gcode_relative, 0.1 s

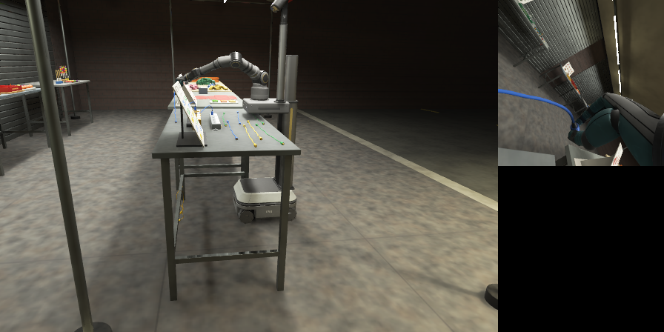R 667 -131 1015, 29 -47 -84, 74 -44 51, 3, tips 13 27 104, 13 49 105, 6 37 53. Base. Camera 526 2427 1203, -15 -94 -31, -99 15 2

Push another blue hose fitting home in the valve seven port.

G91 G1 X-2.3 Y-1.6 Z10.9 A2.0 B-3.5 C-2.8 S0.0
M100 (thumb) -0.1 0.8 -1.0
M100 (index) -0.1 -1.3 -1.2
